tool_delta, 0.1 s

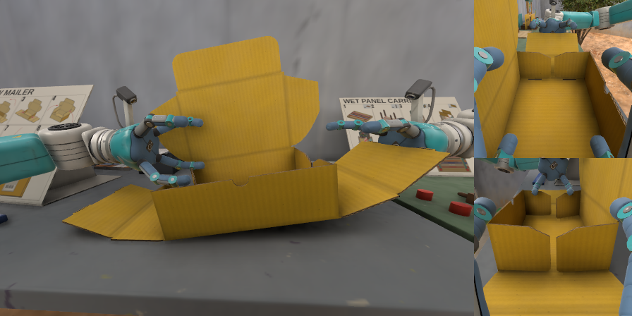R 193 50 266, -98 18 4, 15 69 70, 125, tips 0 -67 124, 67 0 123, 0 72 122, -72 0 122. L -80 39 276, 100 1 -4, -2 -71 -70, 105, tips 0 59 123, 60 0 123, 0 -59 123, -62 0 122. Base. Head 0 12. Camera 163, 0 20 98, 100 0 0

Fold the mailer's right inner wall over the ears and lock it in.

R510492519505505500501t500497500i503500500m500500501r499500501 L491488500500500497521t500500500i500500500m500474489r498500499
